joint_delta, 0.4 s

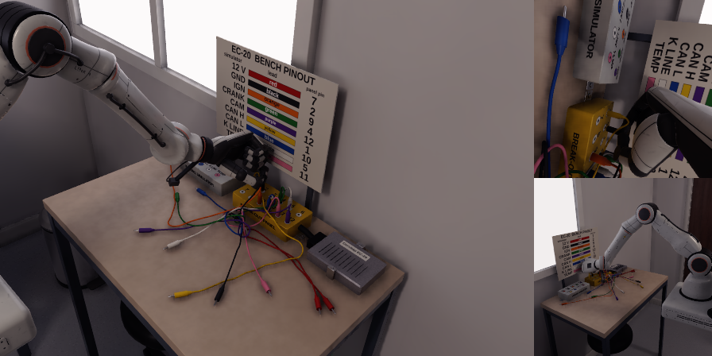R joints -4 45 98 55 -42 -87, 830 -87 86, 39 -77 -50, 89 45 0, 0, tips 24 55 154, 26 76 156, 9 62 93, -14 58 83, -30 58 75. Torso joints 582. Base. Camera 54 -709 778, 64 52 -57, 66 -75 6

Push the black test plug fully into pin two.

R499528493488484527500t504526485i505477485m500501496r499503497l500501498 B500500500
